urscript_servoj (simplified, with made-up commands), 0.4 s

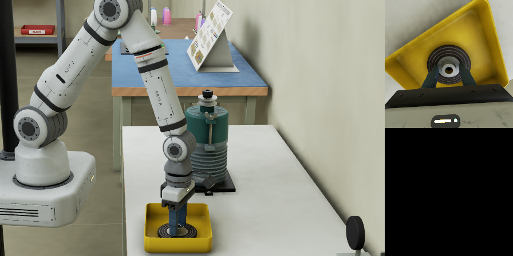R joints 16 30 129 0 21 3, 445 -109 747, 0 0 -100, -31 -95 0, 46. Torso joints 407. Base. Camera 558 -1609 1531, -5 95 -32, 100 6 3
servoj([0.2749, 0.5268, 2.2541, -0.0058, 0.3591, 0.0437])
rq_move(148)
set_torso([0.407])
set_base([0.000, 0.000, 0.0000])

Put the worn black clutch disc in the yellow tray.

servoj([0.2749, 0.4832, 2.2558, -0.0053, 0.3999, 0.0431])
